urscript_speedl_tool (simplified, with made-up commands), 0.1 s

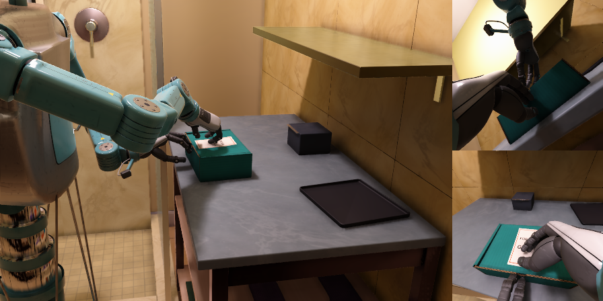R -64 426 1295, -19 75 64, 98 18 8, 18, tips 15 33 124, 21 60 125, 6 72 129. L -118 483 1291, 84 50 22, -48 87 -13, 17, tips 15 -31 124, 21 -62 125, 4 -63 125. Base. Camera 526, 0 34 94, 100 -1 0

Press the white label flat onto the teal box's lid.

right: speedl(in_tool([-0.002, -0.017, 0.005, 0.00, 0.00, 0.00]), a=5)
right: rq_move(230)
right: set_thumb([0.000, 0.000, 0.000])
right: set_index([0.000, 0.000, 0.000])
right: set_middle([0.015, -0.093, -0.034])
left: speedl(in_tool([0.000, 0.000, 0.000, 0.00, 0.00, 0.00]), a=5)
left: rq_move(204)
left: set_thumb([0.000, 0.000, 0.000])
left: set_index([0.000, 0.000, 0.000])
left: set_middle([0.000, 0.000, 0.000])
set_base([0.000, 0.000, 0.00])
